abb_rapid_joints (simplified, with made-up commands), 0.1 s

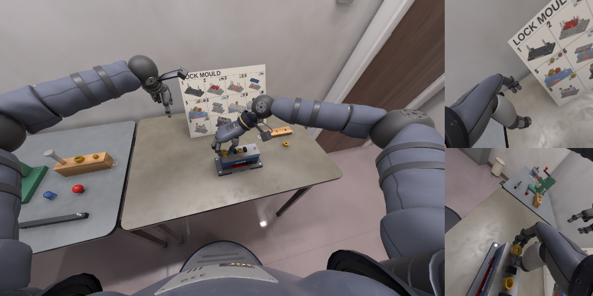R joints 85 39 -95 99 115 -50 -48, 481 -40 105, -1 9 -100, -9 99 9, 18, tips 14 29 124, 25 62 126, 6 64 125, -10 41 58, -21 40 52. L joints 94 37 -91 88 60 -74 65, 661 179 193, 0 0 -100, -99 -17 0, 67, tips 15 -6 124, 24 -88 125, 7 -88 125, -10 -40 66, -22 -39 60. Torso joints 598. Camera 126 -5 564, 63 -5 -77, -7 -100 0
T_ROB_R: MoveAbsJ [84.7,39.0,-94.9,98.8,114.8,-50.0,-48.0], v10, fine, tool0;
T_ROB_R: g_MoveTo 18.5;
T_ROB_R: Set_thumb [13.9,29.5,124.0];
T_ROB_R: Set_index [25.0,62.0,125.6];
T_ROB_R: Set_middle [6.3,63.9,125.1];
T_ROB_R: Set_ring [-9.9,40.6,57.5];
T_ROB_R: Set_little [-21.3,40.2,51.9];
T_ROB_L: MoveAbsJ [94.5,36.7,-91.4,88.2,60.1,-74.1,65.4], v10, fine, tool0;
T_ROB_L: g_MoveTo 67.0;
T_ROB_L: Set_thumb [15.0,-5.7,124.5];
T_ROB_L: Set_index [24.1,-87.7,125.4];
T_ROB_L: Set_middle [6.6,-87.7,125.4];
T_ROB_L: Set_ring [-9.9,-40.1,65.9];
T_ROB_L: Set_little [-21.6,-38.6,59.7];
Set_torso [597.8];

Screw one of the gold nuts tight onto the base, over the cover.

T_ROB_R: MoveAbsJ [91.2,41.5,-103.5,106.9,102.4,-37.1,-22.6], v400, fine, tool0;
T_ROB_R: g_MoveTo 3.6;
T_ROB_R: Set_thumb [17.9,45.9,119.1];
T_ROB_R: Set_index [22.6,52.5,122.6];
T_ROB_R: Set_middle [6.1,56.2,122.0];
T_ROB_R: Set_ring [-9.9,40.6,57.4];
T_ROB_R: Set_little [-20.9,40.3,51.7];
T_ROB_L: MoveAbsJ [94.7,36.7,-91.3,88.1,60.3,-74.2,65.2], v10, fine, tool0;
T_ROB_L: Set_thumb [15.0,-5.9,124.5];
T_ROB_L: Set_index [24.1,-87.5,125.5];
T_ROB_L: Set_middle [6.6,-87.5,125.4];
T_ROB_L: Set_ring [-9.9,-40.1,65.8];
T_ROB_L: Set_little [-21.3,-38.6,59.7];
Set_torso [595.7];
